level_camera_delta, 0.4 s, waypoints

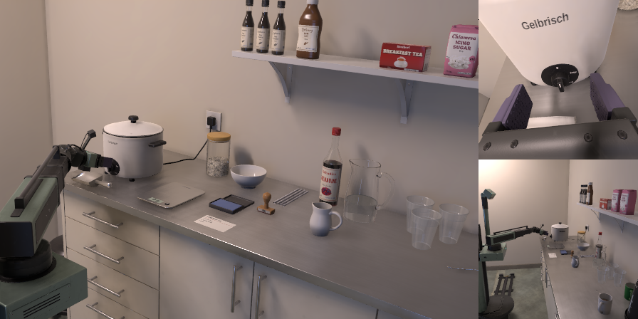R -514 641 1932, 52 32 79, 84 0 -55, 80. Base. Camera 737, 2 30 95, 100 -5 0

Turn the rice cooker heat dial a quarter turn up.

R521546532449506489467 B500500500
